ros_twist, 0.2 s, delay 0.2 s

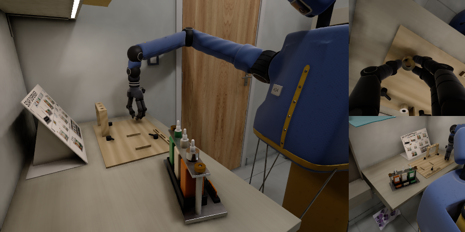R 739 -484 48, 1 0 -100, -69 73 -1, 24, tips 0 -22 177, 15 24 178, -15 24 178. Base. Camera 701 615 401, -17 -93 -31, -98 18 0

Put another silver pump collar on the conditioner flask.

twist: {linear: {x: -0.051, y: 0.219, z: 0.072}, angular: {x: -0.01, y: -0.03, z: 1.37}}
gripper: {position: 0.008}
thumb: {thumb_x: 0.000, thumb_y: 0.015, thumb_z: -0.010}
index: {index_x: 0.000, index_y: -0.010, index_z: -0.005}
middle: {middle_x: 0.000, middle_y: -0.010, middle_z: -0.005}
cmd_vel: {linear: {x: 0.000, y: 0.000}, angular: {z: 0.00}}
